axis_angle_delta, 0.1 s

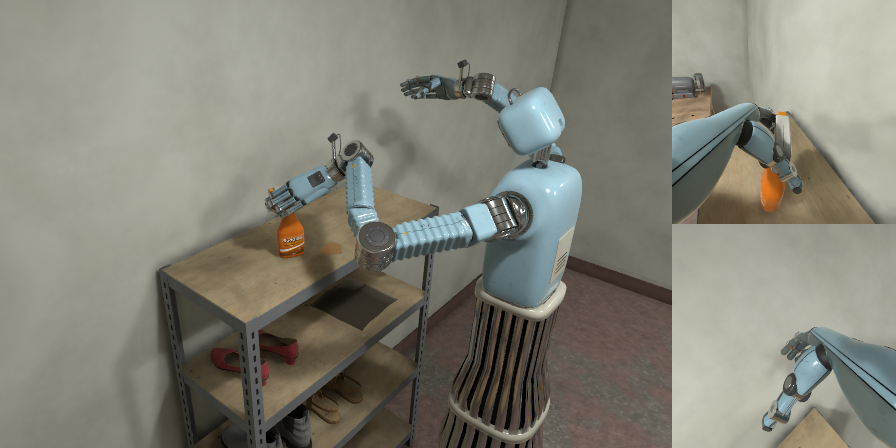R 542 -170 1596, 58 75 -32, 79 -61 0, 108, tips 16 23 126, 25 155 127, 7 155 127, -11 156 122, -28 156 103. L 575 378 1380, 65 -31 -69, -28 -95 17, 95, tips 16 -38 129, 25 -152 127, 7 -147 127, -11 -133 122, -28 -136 106. Camera -454 1358 2027, 58 -67 -46, -75 -66 1

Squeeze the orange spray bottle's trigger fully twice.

right position: 0.0 0.0 0.0
left position: 0.0 0.0 0.0; gripper: 8.0; thumb: 0.0 0.0 0.1; index: 0.0 0.3 0.1; middle: 0.0 0.7 0.1; ring: 0.0 -0.8 0.0; little: 0.0 -0.8 0.0
